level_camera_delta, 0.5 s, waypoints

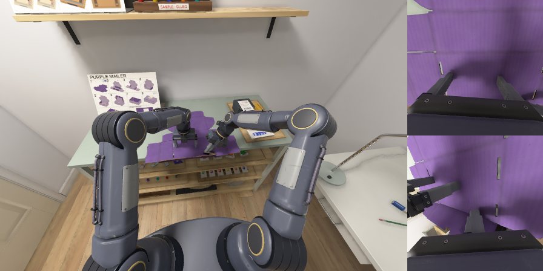R 19 605 442, -54 81 -22, 81 57 10, 0. L -100 616 489, 0 100 0, 100 0 3, 100. Base. Camera 1470, 0 73 68, 100 0 0

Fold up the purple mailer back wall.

R568492523538518478501 L499513499500501500501 B500500500
